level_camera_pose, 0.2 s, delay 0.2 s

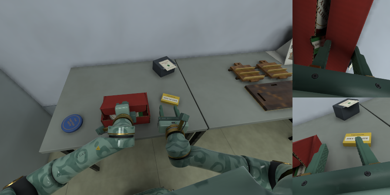R 100 473 322, -3 23 97, 100 4 2, 56. L -93 465 316, -10 55 83, -8 -84 54, 41. Base. Head -15 51. Camera 1332, 0 77 63, 100 0 0
R525618330497523597600504502056 L477616329490555583492416554041 B500500500 E500500

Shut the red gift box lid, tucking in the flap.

R535615349493539592597526496056 L477619327491565575491424564046
